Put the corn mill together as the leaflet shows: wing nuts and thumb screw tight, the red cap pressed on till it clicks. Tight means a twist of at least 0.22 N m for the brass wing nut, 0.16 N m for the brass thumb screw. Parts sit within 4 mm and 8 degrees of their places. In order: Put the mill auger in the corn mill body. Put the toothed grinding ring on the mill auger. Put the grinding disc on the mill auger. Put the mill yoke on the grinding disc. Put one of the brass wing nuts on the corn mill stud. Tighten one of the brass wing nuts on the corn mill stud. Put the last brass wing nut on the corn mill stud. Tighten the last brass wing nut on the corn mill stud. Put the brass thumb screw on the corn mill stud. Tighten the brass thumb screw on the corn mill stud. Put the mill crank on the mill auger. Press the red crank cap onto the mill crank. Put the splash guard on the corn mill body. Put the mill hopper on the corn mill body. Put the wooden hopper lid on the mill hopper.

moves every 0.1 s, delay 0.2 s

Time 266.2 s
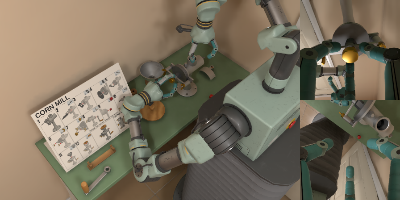C552 R554725481500600500566500575069t500458646i537521646m464521647e610667523 L528770485575503566443553563039t500527647i524486647m476486646e502781380

L501498500451498456500e499499502
L501499499451498456500
L501499499452498457500
L501499499457498462500
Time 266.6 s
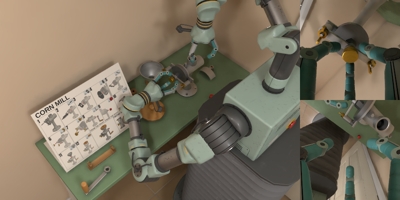C552 R554725481500600500566500575069t500458646i537521646m464521647e610667523 L528770485575503566485598513039t500527647i524486647m476486646e502781380

L501498500465499470500
L501498500479499481500
Le502501503
hold
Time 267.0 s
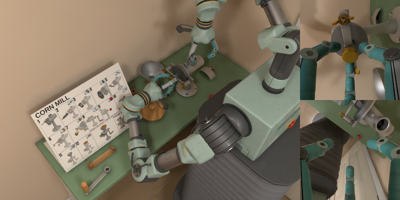C552 R554725481500600500566500575069t500458646i537521646m464521647e610667523 L528770485575504566527589464039t500527647i524486647m476486646e500780379

hold
hold
Lt500494500i495503500m504502500
L501499499501501501500
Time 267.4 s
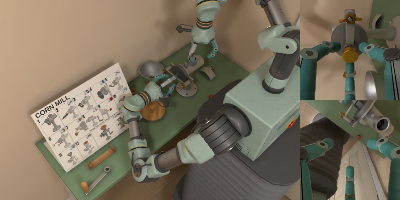C552 R554725481500600500566500575069t500458646i537521646m464521647e610667523 L528770485575503566531586460039t500527647i524486647m476486646e501780379

Lt500494500i495503500m504502500
L501498499503500503500t500494500i495503500m504502500
L501498499510500510500t500499499i495503499m504502500
L501498500520500519500t500497499i498501499m501501500
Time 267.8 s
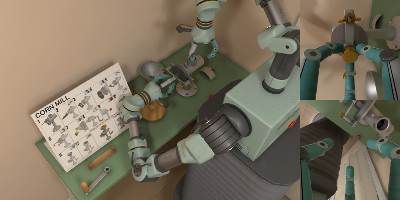C552 R554725481500600500566500575069t500458646i537521646m464521647e610667523 L528770485575503566530587461027t500521647i519489647m480489647e501780379

L501499500532501529500t500486494i485509492m515508493
L501499500541502536500t500475487i473516482m527515482
L501499500546502540500t500470481i466520473m535519473
L501498500547502542500t500471482e503502504
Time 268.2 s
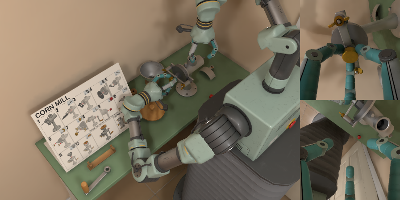C552 R554725481500600500566500575069t500458646i537521646m464521647e610667523 L528770485575504566501600493024t500519647i517490646m482490646e501780379

L501498499547502542500
L501497499547502543500
L501497499547502542500
L501497499548502542500
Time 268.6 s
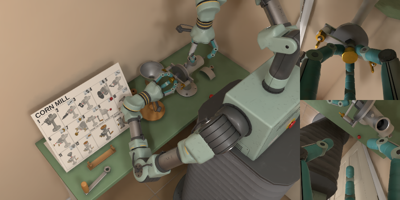C552 R554725481500600500566500575069t500458646i537521646m464521647e610667523 L528770486575504566455576547023t500518646i516490646m482490646e502781380

L501498498548502542500
L502498498548502542500e503502503
L502498498547502542500
L502498498547502542500
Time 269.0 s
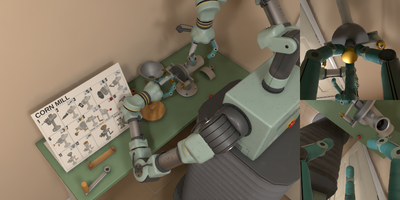C552 R554725481500600500566500575069t500458646i537521646m464521647e610667523 L528770486575503566433508574023t500518646i517490646m483490646e503781380

L502498498547502543500
L502498498547502543500
L502499498547502542500
L502499498547502542500e503502504
